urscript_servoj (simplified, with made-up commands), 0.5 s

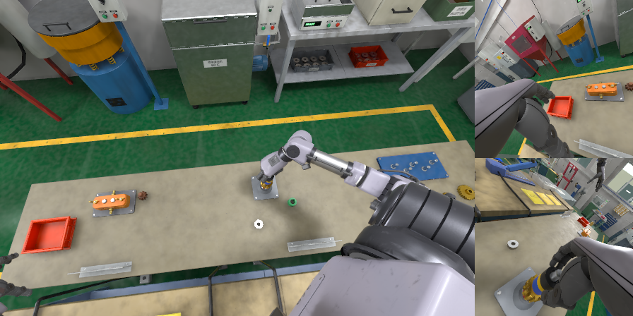R joints -22 40 109 70 -66 -67, 294 -345 174, -2 0 -100, 34 94 -1, 45, tips 14 16 124, 23 77 125, 5 77 125, -11 40 64, -27 38 58. L joints 24 25 91 25 -78 0, 593 425 359, 0 0 -100, -100 0 0, 96, tips 15 12 123, 26 -105 124, 5 -106 125, -16 -106 122, -40 -102 103. Torso joints 720. Base. Camera 201 -43 990, 29 -30 -91, -72 -69 0
right: servoj([-0.3843, 0.6921, 1.9069, 1.2269, -1.1603, -1.1607])
right: rq_move(135)
right: set_thumb([0.014, 0.016, 0.124])
right: set_index([0.023, 0.077, 0.125])
right: set_middle([0.005, 0.077, 0.125])
right: set_ring([-0.011, 0.040, 0.064])
right: set_little([-0.027, 0.038, 0.058])
left: servoj([0.4228, 0.4291, 1.5836, 0.4280, -1.3595, 0.0055])
left: rq_move(0)
left: set_thumb([0.015, 0.012, 0.123])
left: set_index([0.026, -0.105, 0.124])
left: set_middle([0.005, -0.106, 0.125])
left: set_ring([-0.016, -0.106, 0.122])
left: set_little([-0.040, -0.102, 0.103])
set_torso([0.720])
set_base([0.000, 0.000, 0.0000])

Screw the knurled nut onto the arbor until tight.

right: servoj([-0.4133, 0.7561, 1.9685, 1.2564, -1.1344, -1.1049])
right: rq_move(109)
right: set_thumb([0.015, 0.011, 0.124])
right: set_index([0.024, 0.082, 0.125])
right: set_middle([0.005, 0.082, 0.125])
right: set_ring([-0.011, 0.040, 0.066])
right: set_little([-0.027, 0.038, 0.060])
left: servoj([0.4227, 0.4279, 1.5837, 0.4272, -1.3593, 0.0057])
set_base([0.000, 0.000, 0.0001])
